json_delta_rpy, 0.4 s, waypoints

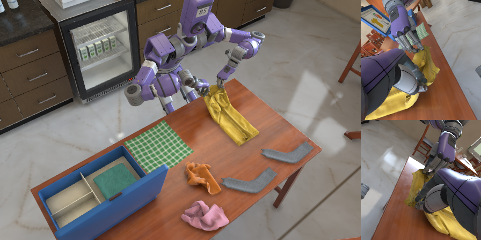R 360 -81 107, 2 8 -100, 16 98 8, 0, tips 15 42 124, 22 55 126, 4 59 124, -12 52 121. L 372 60 104, 2 -9 -100, -15 98 -9, 0, tips 15 -38 125, 21 -52 126, 4 -52 125, -13 -47 121. Base. Camera 1343 -1045 1486, -49 41 -77, 61 79 3

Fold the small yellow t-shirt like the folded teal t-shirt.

{"right": {"position": {"x": 34.6, "y": -1.0, "z": 41.6}, "rotation": {"roll": 0.0, "pitch": 0.0, "yaw": -3.7}, "thumb": {"thumb_x": 2.0, "thumb_y": 15.3, "thumb_z": -6.2}, "index": {"index_x": -1.1, "index_y": -10.2, "index_z": -3.9}, "middle": {"middle_x": 0.2, "middle_y": -2.8, "middle_z": -1.0}, "ring": {"ring_x": 0.0, "ring_y": 0.1, "ring_z": 0.0}}, "left": {"position": {"x": 31.9, "y": -0.1, "z": 39.3}, "rotation": {"roll": 0.0, "pitch": 0.0, "yaw": 3.8}, "thumb": {"thumb_x": 2.1, "thumb_y": -17.9, "thumb_z": -6.5}, "index": {"index_x": -1.4, "index_y": 11.9, "index_z": -4.7}, "middle": {"middle_x": -0.2, "middle_y": 3.4, "middle_z": -2.0}, "ring": {"ring_x": 0.0, "ring_y": 0.2, "ring_z": -0.1}}}
